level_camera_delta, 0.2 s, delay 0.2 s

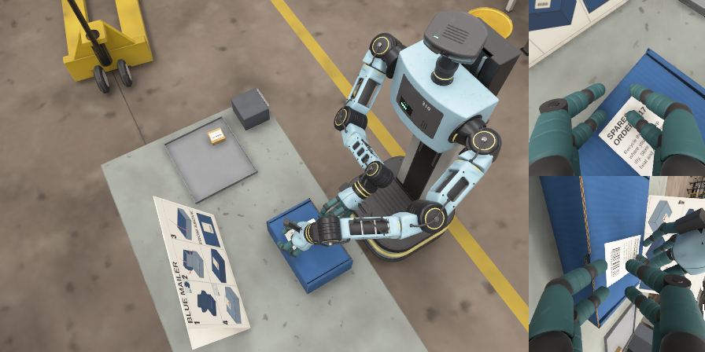R 113 1406 617, -70 59 -40, -51 -81 -29, 19, tips 19 -18 131, 19 17 131, -19 18 131, -19 -17 131. L -20 1419 554, -55 81 19, 35 1 94, 26, tips 18 21 131, 19 -21 131, -19 -21 131, -19 20 131. Base. Camera 1530, -6 87 49, 100 7 0

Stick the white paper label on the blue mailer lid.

R494493530501497498519t500491499i500510500m500510500r500490500 L501496499499497500501t500501500i500500500m500499500r500524504 B500500500
